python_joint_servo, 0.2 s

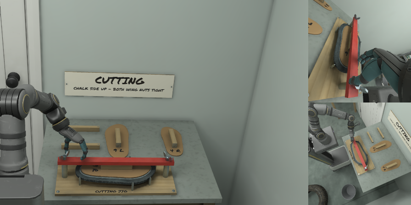R joints -18 14 -30 112 -30 71 121, 376 -161 114, -1 0 -100, -50 -87 1, 55, tips 10 4 104, 18 72 105, 4 72 105. Torso joints 501. Base. Camera -1000 -209 1095, 87 -14 -48, -12 -99 9
arm.servo_j([-0.309, 0.245, -0.529, 1.959, -0.524, 1.237, 2.113])
arm.gripper.move(0.055)
arm.move_thumb(0.010, 0.004, 0.104)
arm.move_index(0.018, 0.072, 0.105)
arm.move_middle(0.004, 0.072, 0.105)
torso.move(0.501)
base.move(0.000, 0.000, 0.000)

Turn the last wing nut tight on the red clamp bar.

arm.servo_j([-0.310, 0.132, -0.556, 2.090, -0.597, 1.207, 2.137])
arm.gripper.move(0.054)
arm.move_thumb(0.014, 0.006, 0.104)
arm.move_middle(0.004, 0.073, 0.105)
